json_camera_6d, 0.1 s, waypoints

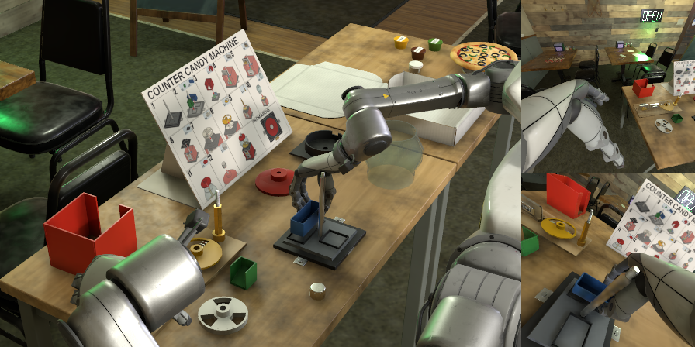R 110 76 1794, -4 88 47, -85 -28 45, 29, tips 15 27 134, 25 72 135, 7 73 135, -11 73 131. L -151 160 1050, 22 44 87, 91 22 -34, 104, tips 9 10 133, 25 -112 135, 6 -113 135, -11 -113 131. Base. Camera 1092, 0 -84 -54
{"right": {"position": [0.110, 0.076, 1.794], "rotation": [-0.527, 0.378, -0.761, -0.849, -0.280, 0.448], "gripper": 0.029, "thumb": [0.015, 0.027, 0.134], "index": [0.025, 0.072, 0.135], "middle": [0.007, 0.073, 0.135], "ring": [-0.011, 0.073, 0.131]}, "left": {"position": [-0.151, 0.160, 1.050], "rotation": [0.338, -0.873, 0.353, 0.914, 0.216, -0.342], "gripper": 0.104, "thumb": [0.009, 0.010, 0.133], "index": [0.025, -0.112, 0.135], "middle": [0.006, -0.113, 0.135], "ring": [-0.011, -0.113, 0.131]}, "base": [0.000, 0.000, 0.000]}

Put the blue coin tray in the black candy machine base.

{"right": {"position": [0.109, 0.083, 1.798], "rotation": [-0.526, 0.379, -0.762, -0.850, -0.278, 0.448], "gripper": 0.014, "thumb": [0.016, 0.049, 0.127], "index": [0.024, 0.061, 0.132], "middle": [0.006, 0.067, 0.133], "ring": [-0.011, 0.070, 0.131]}, "left": {"position": [-0.152, 0.161, 1.050], "rotation": [0.338, -0.873, 0.352, 0.914, 0.216, -0.342], "gripper": 0.104, "thumb": [0.009, 0.010, 0.133], "index": [0.025, -0.112, 0.135], "middle": [0.006, -0.113, 0.135], "ring": [-0.011, -0.113, 0.131]}, "base": [0.000, 0.001, 0.000]}
